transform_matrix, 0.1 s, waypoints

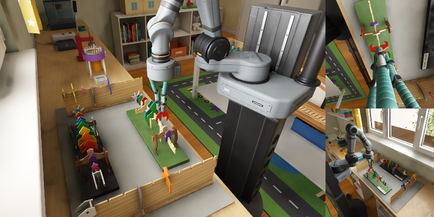R 364 -172 224, -1 0 -100, 96 28 -1, 8. Base. Camera 832 391 710, -53 -63 -56, -76 65 0
matrix: -0.275 0.961 -0.007 0.364 0.961 0.275 0.003 -0.172 0.005 -0.006 -1.000 0.224; gripper: 0.008
base: 0.000 0.000 0.000

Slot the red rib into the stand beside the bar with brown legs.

matrix: -0.275 0.961 -0.006 0.364 0.961 0.275 0.005 -0.172 0.006 -0.004 -1.000 0.189; gripper: 0.000
